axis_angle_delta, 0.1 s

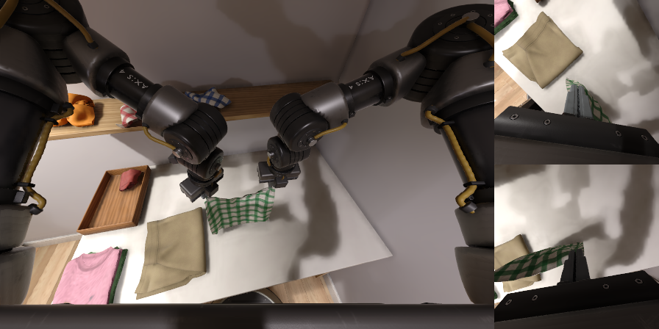R 451 -84 1075, 24 3 -97, 13 -99 0, 2. L 410 136 1076, 17 19 -97, 76 -65 0, 1. Base. Head 0 48. Camera 129 0 1527, 67 0 -74, 0 -100 0

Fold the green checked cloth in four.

right position: 0.0 0.0 0.0; gripper: 0.3
left gripper: 0.3
base: 0.0 0.0 0.0
head: -0.1 0.0
